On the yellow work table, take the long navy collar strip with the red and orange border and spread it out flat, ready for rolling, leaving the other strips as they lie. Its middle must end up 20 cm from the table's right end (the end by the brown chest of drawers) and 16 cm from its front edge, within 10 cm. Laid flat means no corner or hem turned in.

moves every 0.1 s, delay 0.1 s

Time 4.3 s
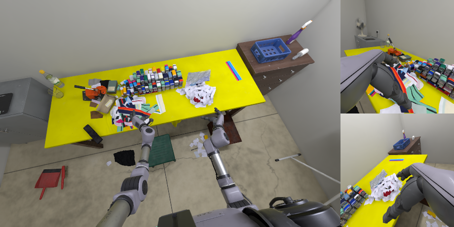C569 R563690324455560566586509551096t515488623i526605624m505606625r484606622l460602603e569650200 L441714332503569572595520477096t515512623i526395624m505394625r484394622l460398603e460647222

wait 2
Rr501490501l500498501
Rr504458494l505476507
Rr505436467l511447495
Rr504447447l512439468
Rr501475456l508459453
Rr500496477l502488464
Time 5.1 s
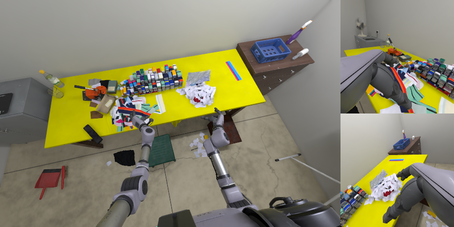C569 R563690324455560566586509551096t515488623i526605624m505606625r489540582l473541588e569650200 L441714332503569572595520477096t515512623i526395624m505394625r484394622l460398603e460647222

Rr500499493l499501484
Rr500500495l500501494
R502498499500501499500t500503501i500497501m500496500l500500496 L497498495500499501500
R505495498499503497500t500507501i499493501m500493500 L493495486501498504500
R510491497498506495500t500510501i499490501m500490500 L488491475502497507500
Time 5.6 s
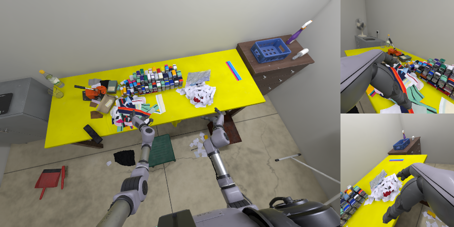C569 R563689324456561566586508550096t515489623i526604625m505604625r489540567l473538560e569650200 L439713330502569573595521478096t515512623i526395624m505394625r484394622l460398603e461648218

R514487497497509493500t500511501i499489500m500489500 L483485466503496509500
R517483496497511492500t500511500i499490500m500489500 L481480460503495511500
R519480495497513491500t500511500i499490500m500489500 L480477458503494512500
R520479494498513491500t500511500i499490500m500489500 L482475459503494511500
R520478493498514491500t500511500i499490500m500489500 L482472459503494511500
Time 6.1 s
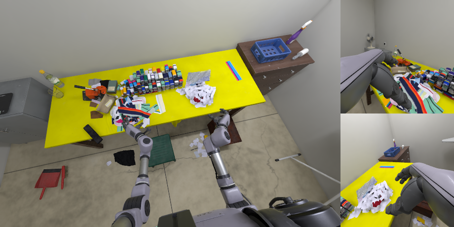C569 R573681322478569569594497533067t515506624i524587626m505588625r489540567l473538560e568650200 L430703310483564575591539487096t515512623i526395624m505394625r484394622l460398603e464651196

R519479490498514492500t500511500i499490500m500489500 L484471460503494511500
R517479490499513494500t500510500i500496500m500495500 L485470461502494510500
R514483491499511495500t500502500i500495500m500495500 L486469461502494510500
R509488493500508496500t500502500i500496500m500497500 L488468462502494510500
R505493496500504498500t500503499i500496499m500497499r500500499 L488467464502494509500
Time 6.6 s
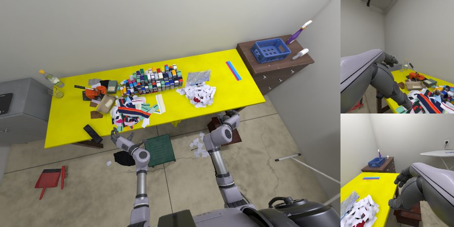C569 R583671317502572569598486511043t515518625i523576626m505576625r489540567l473538560e566650201 L421686288463557574583556498096t515512623i526395624m505394625r484394622l460398603e468648175

Rt501519496i499490498m500491498r500500497l500500498 L490468466502495509500
Rt500502500i500499500m500499500r500500499l500499500 L492472472502496507500
Rt500508499i500496500m500496500r500500499l500500499 L494480480501497505500
Rt499491502i500505501m500504501r500500501l500500501 L497489489501498503500
L499495496
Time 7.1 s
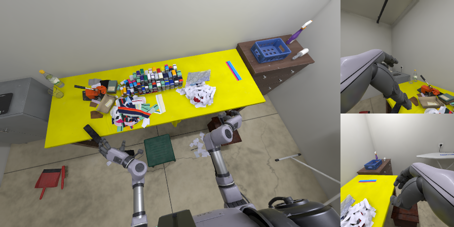C569 R584669316504572569598485509028t515527623i523570625m505570625r489540565l473537559e566650201 L416672274452550572575566505096t515512623i526395624m505394625r484394622l460398603e469644163

L499499499
Rt500497500i500501500
hold
B500501500
B501505500
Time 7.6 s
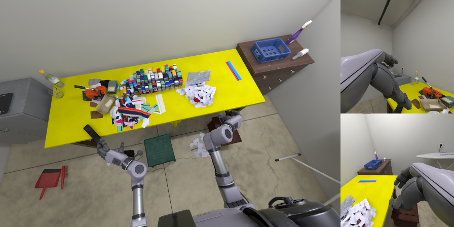C569 R584669317504572569598485509038t515520624i523573625m505573625r489540566l473537559e566650201 L416671273451549572575566505096t515512623i526395624m505394625r484394622l460398603e469644163

L500500500 B503511499
B505516499
B506521499
B508526498
B509531497
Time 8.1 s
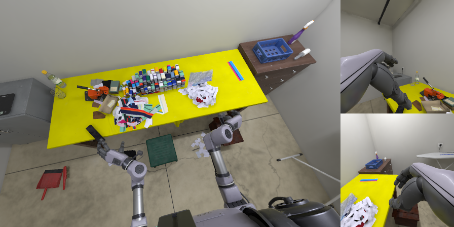C569 R584669316504572569598485509038t515520624i523573625m505573625r489540566l473537559e566650201 L416671273451549572575566505096t515512623i526395624m505394625r484394622l460398603e469644163

B510536497
B511540498
B513544497
B514547497
B515552496
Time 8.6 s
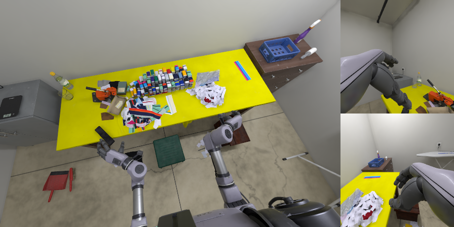C569 R584669317504572569598485509038t515520624i523573625m505573625r489540566l473537559e569650201 L416671273451549572575566505096t515512623i526395624m505394625r484394622l460398603e472644163

B516555496
B517559496
B518562496
B519564496
B520566496
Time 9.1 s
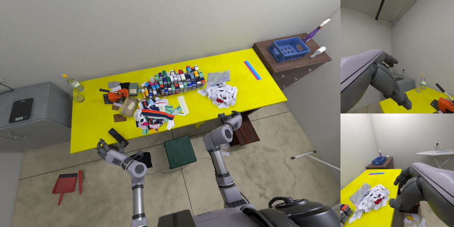C569 R584669316504572569598485509038t515520624i523573625m505573625r489540566l473537559e566650201 L416671273451549572575566505096t515512623i526395624m505394625r484394622l460398603e469644163

B519566495
B520568495
B520568495
B521570495
B520570495
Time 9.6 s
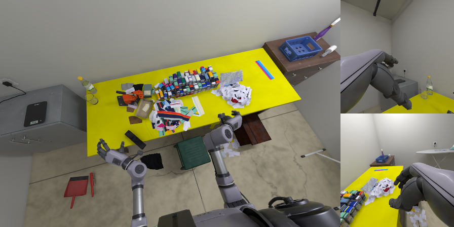C569 R584669316504572569599485509038t515520624i523573625m505573625r489540566l473537559e566650201 L416671273451549572575566505096t515512623i526395624m505394625r484394622l460398603e469644163

B520571495
B520571495
B521569496
B520567496
B519566495
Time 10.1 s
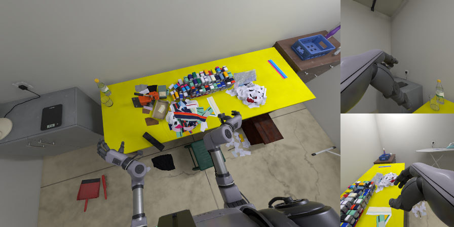C569 R584669317504572569598485509038t515520624i523573625m505573625r489540566l473537559e566650201 L416671273451549572575566505096t515512623i526395624m505394625r484394622l460398603e469644163

B518564495
B518563496
B517559496
B517556496
B516552497
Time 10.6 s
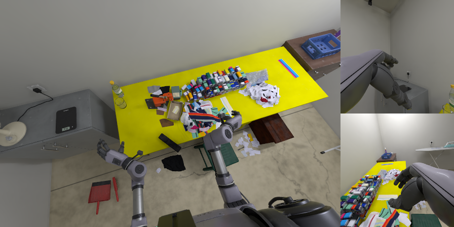C569 R584669316504572569598485509038t515520624i523573625m505573625r489540566l473537559e569650201 L416671273451549572575566505096t515512623i526395624m505394625r484394622l460398603e472644163

B514549497
B513545497
B512540497
B511537497
B509532498
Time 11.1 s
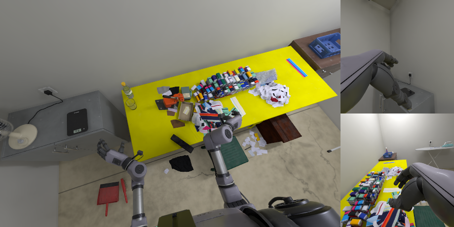C569 R584669317504572569599485509038t515520624i523573625m505573625r489540566l473537559e566650201 L416671273451549572575566505096t515512623i526395624m505394625r484394622l460398603e469644163

B507527498
B506522498
B505517499
B504512500
B502507500
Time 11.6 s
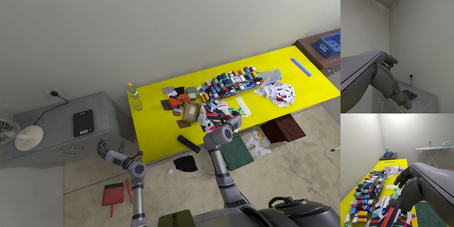C569 R584669316504572569598485509038t515520624i523573625m505573625r489540566l473537559e566650201 L416671273451549572575566505096t515512623i526395624m505394625r484394622l460398603e469644163

hold
hold
hold
hold
hold
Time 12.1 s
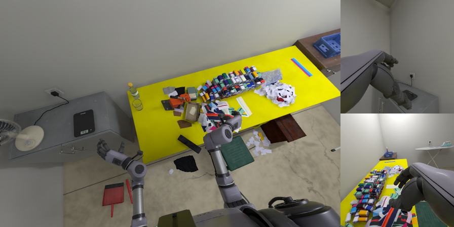C569 R584669316504572569598485509038t515520624i523573625m505573625r489540566l473537559e566650201 L416671273451549572575566505096t515512623i526395624m505394625r484394622l460398603e469644163

hold
R500502500 L500502500
R500507500e500507500 L500507500e500507500
R500512500e500514500 L500512500e500514500
R500517500e500519500 L500517500e501519500
R500521500e500520500 L500521500e500520500
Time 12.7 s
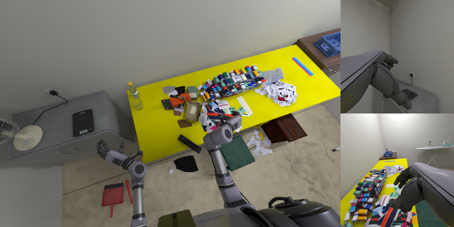C569 R584670316504572569598485509038t515520624i523573625m505573625r489540566l473537559e566650201 L416671273451549572575566505096t515512623i526395624m505394625r484394622l460398603e469644163

R500526500e500521499 L500526500e498522501
R500525500e500520499 L500525500e498521501
R500522500e500520500 L500522500e499520500
R500520500e500520500 L500520500e500520500
R500521500e500521500 L500521500e500521500
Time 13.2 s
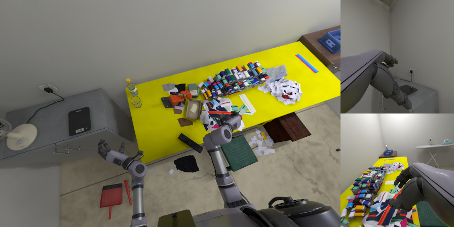C569 R584671317504572569598485509038t515520624i523573625m505573625r489540566l473537559e566650201 L416673273451549572575566505096t515512623i526395624m505394625r484394622l460398603e468645163

R500520500e500520500 L500520500e500520500
R500520500e500520500 L500520500e500520500
R500518500e500520500 L500518500e501520500
R500519500e500521500 L500519500e500520500
R500521500e500521500 L500521500e500521500
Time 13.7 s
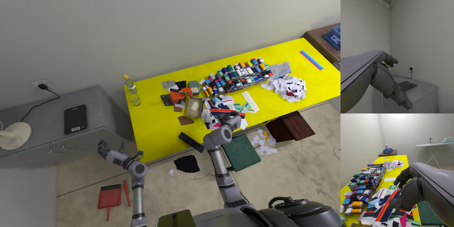C569 R584671316504572569598485509038t515520624i523573625m505573625r489540566l473537559e566650201 L416673273451549572575566505096t515512623i526395624m505394625r484394622l460398603e469645163

R500521500e500521500 L500521500e500521500
R500520500e500521500 L500520500e500520500
R500520500e500520500 L500520500e500520500
R500521500e500520500 L500521500e500520500
R500519500e500520500 L500519500e500519500
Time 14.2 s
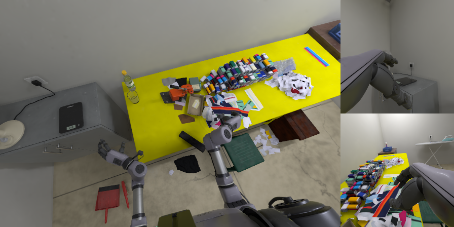C569 R584671317504572569598485509038t515520624i523573625m505573625r489540566l473537559e566650201 L416673273451549572575566505096t515512623i526395624m505394625r484394622l460398603e468645163

R500519500e500520500 L500519500e500520500
R500519500e500521500 L500519500e501520499
R500515500e500521501 L500515500e502520499
R500510500e500516501 L500510500e502515499
R500505500 L500505500
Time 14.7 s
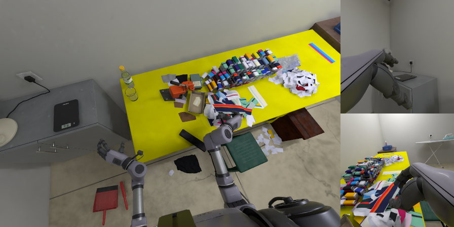C569 R584669316504572569598485509038t515520624i523573625m505573625r489540566l473537559e566650201 L416671273451549572575566505096t515512623i526395624m505394625r484394622l460398603e469644163

hold
hold
hold
hold
R502506507499501499500
R505512515498502499500
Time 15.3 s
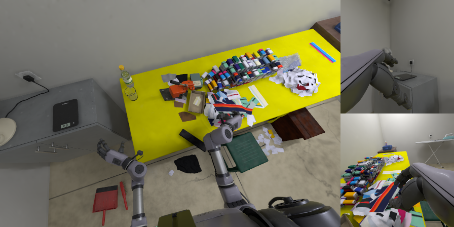C569 R584670317505572569598485509038t515520624i523573625m505573625r489540566l473537559e566651202 L416671273451549572575566505096t515512623i526395624m505394625r484394622l460398603e469644163

R507517523498503498500
R509522528497504498500
R509525530496505498500
R509524530497505497500
R509524529497504497500
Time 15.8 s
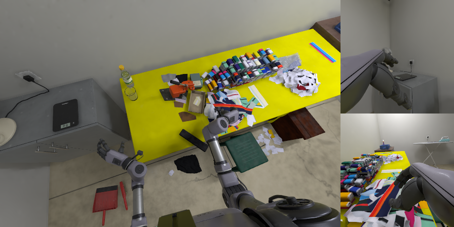C569 R589681330512575565598482503038t515520624i523573625m505573625r489540566l473537559e567652220 L416671273451549572575566505096t515512623i526395624m505394625r484394622l460398603e469644163

R509524528496504498500
R507518522497504498500
R505512516
R502506507499501499500
R501502501
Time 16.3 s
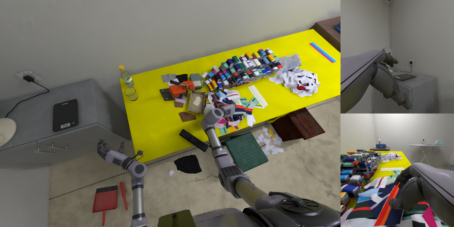C569 R593691343520577560597477497038t515520624i523573625m505573625r489540566l473537559e565651234 L416671273451549572575566505096t515512623i526395624m505394625r484394622l460398603e469644163

hold
hold
R502507506498502501500
R504513511496503502500
R504514512496503502500
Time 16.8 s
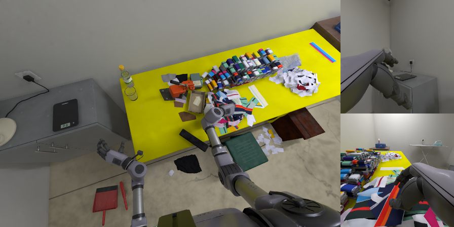C569 R594694344520579558598478496038t515520624i523573625m505573625r489540566l473537559e564650238 L416672273451549572575566505096t515512623i526395624m505394625r484394622l460398603e469644163

R503515509496503501500
R501514504497502500500
R500511501
R500510500
R500510500
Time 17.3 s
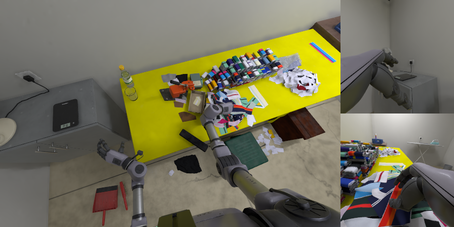C569 R595701347521582553598479494038t515520624i523573625m505573625r489540566l473537559e563648245 L416672273451549572575566505096t515512623i526395624m505394625r484394622l460398603e469644163

R500506500
hold
hold
hold
R501504499t499500500i500498500m500499500
R501505499t499504500i500495500m500495500
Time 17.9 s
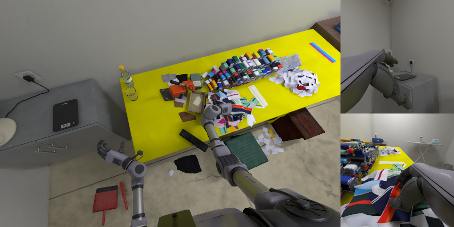C569 R595702347521582554598479494037t516521624i523573625m505574625r489540566l473537559e563648245 L416672273451549572575566505096t515512623i526395624m505394625r484394622l460398603e469645163

hold
Rt499503501i500495500
Rt499498500i500495500m500500499
Ri500495500
Ri500495500
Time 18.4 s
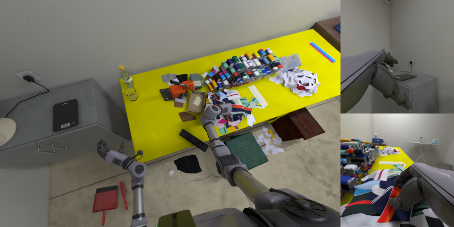C569 R595703347521582554598479494033t516521624i522565625m505574625r489540566l473537559e563648245 L416672273451549572575566505096t515512623i526395624m505394625r484394622l460398603e469645163

Ri499495500m500500501
R500503499i499495500m500501501
Ri499494500
R501502499i499494500
Ri499494500
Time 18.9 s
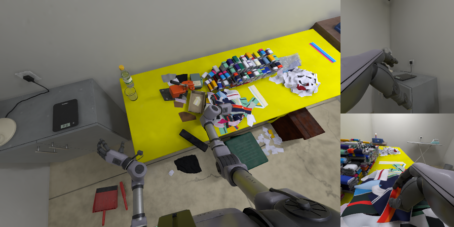C569 R595702347521582554598479494030t516520624i521557626m505574625r489540566l473537559e563648245 L416672273451549572575566505096t515512623i526395624m505394625r484394622l460398603e469644163

Ri499493500
Ri499493499
R500501499i499492498
Rt500516497i499490496m500491498r500500499l500500499
Rt502533490i499484492m500483494r500500497l500500497
